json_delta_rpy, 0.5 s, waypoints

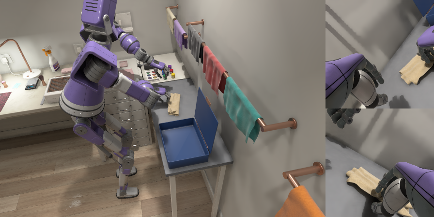R 386 107 755, 31 0 -95, 94 -14 30, 22, tips 15 28 124, 21 66 125, 4 65 125, -13 66 122. L 406 261 842, 26 -1 -97, -88 42 -24, 23, tips 15 -28 124, 21 -66 125, 4 -66 125, -13 -67 122. Base. Camera 232 -1137 1757, 8 75 -65, 99 -16 -6

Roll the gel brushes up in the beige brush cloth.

{"right": {"position": {"x": 51.2, "y": -43.3, "z": 44.9}, "rotation": {"roll": 2.2, "pitch": 31.7, "yaw": 7.9}, "thumb": {"thumb_x": 0.1, "thumb_y": 0.2, "thumb_z": 0.0}, "index": {"index_x": 0.0, "index_y": -0.2, "index_z": 0.0}, "middle": {"middle_x": 0.1, "middle_y": 0.5, "middle_z": 0.0}, "ring": {"ring_x": 0.0, "ring_y": 0.6, "ring_z": 0.1}}, "left": {"position": {"x": -0.2, "y": -0.1, "z": -0.2}, "grip": 0.25, "thumb": {"thumb_x": -0.4, "thumb_y": 0.8, "thumb_z": -0.1}, "index": {"index_x": 0.0, "index_y": -0.1, "index_z": 0.0}, "middle": {"middle_x": 0.0, "middle_y": -0.1, "middle_z": 0.0}, "ring": {"ring_x": 0.0, "ring_y": -0.1, "ring_z": 0.0}}, "base": {"forward": 0.0, "left": -0.1, "turn_left": 0.0}}
